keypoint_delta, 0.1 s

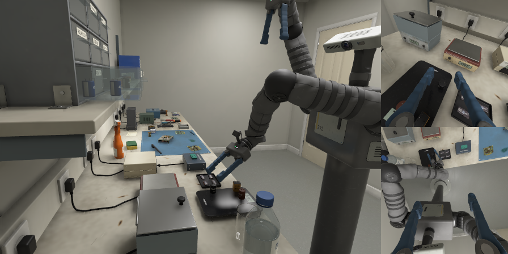R 329 -143 923, 0 100 0, -20 0 98, 124. L 106 384 798, -73 52 -44, -52 0 85, 56. Camera 485, 0 24 97, 100 -2 0

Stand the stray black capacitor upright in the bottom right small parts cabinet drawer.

L497521498
